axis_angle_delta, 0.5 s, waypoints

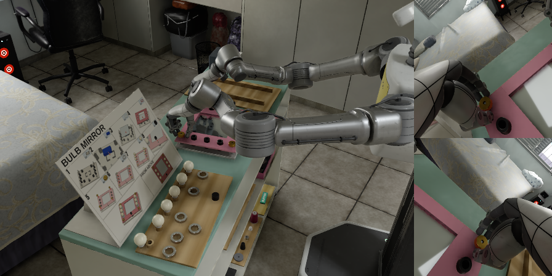R 779 -80 881, 0 -2 -100, 99 15 0, 26, tips 15 30 134, 26 71 135, 6 73 135, -11 47 60. L 767 148 881, -1 -1 -100, -100 10 1, 27, tips 15 -29 134, 26 -72 135, 7 -73 136, -11 -47 60. Base. Camera 243 1255 1740, 29 -76 -59, -93 -36 -1

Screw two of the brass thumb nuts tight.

right position: 0.2 -0.2 0.0; rotation: 0.01 0.01 1.00 57.5; gripper: 2.5; thumb: 0.0 0.0 0.0; index: 0.0 -0.1 0.0; middle: 0.0 -0.1 0.0; ring: 0.0 -0.1 0.0
left position: 0.1 -0.1 0.0; rotation: 0.01 0.00 1.00 58.1; gripper: 2.7; thumb: 0.0 0.0 0.0; index: 0.0 0.1 0.0; middle: 0.0 0.1 0.0; ring: 0.0 0.1 0.0
base: 0.0 0.0 0.0
